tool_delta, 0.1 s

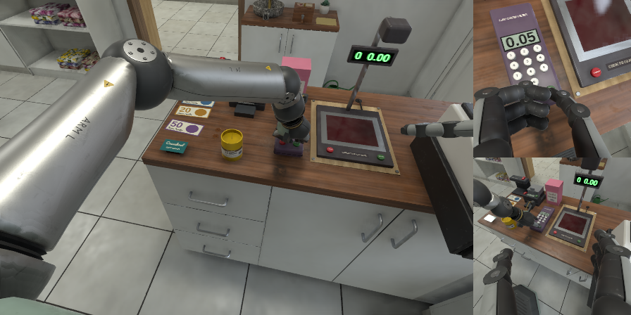R 357 258 316, -20 60 77, 96 -3 27, 126, tips 0 -75 145, 23 74 147, 0 74 147, -23 74 147. L 196 538 569, 32 85 41, 83 -5 -56, 0, tips 0 0 145, 23 -11 108, 0 -11 108, -23 -11 108. Camera 606, 0 74 67, 100 0 0

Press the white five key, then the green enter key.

R500500500500500500500 L498500504t500500500i500500500m500499501r500500500
